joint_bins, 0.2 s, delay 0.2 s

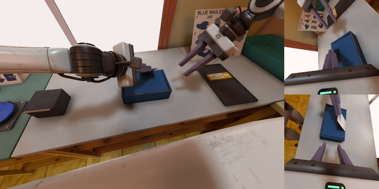R joints -25 113 24 106 134 -62 -71, 441 -291 145, 16 49 -86, 99 -8 14, 50. L joints 102 25 -100 118 -130 41 7, 464 -122 156, 46 -69 -56, -73 6 -68, 0. Torso joints 330. Base. Head -14 54. Camera 142 -17 429, 57 -14 -81, -23 -97 0

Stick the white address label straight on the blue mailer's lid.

129 128 128 128 128 127 128 100 123 128 124 130 124 127 134 0 127 128 128 128 128 128
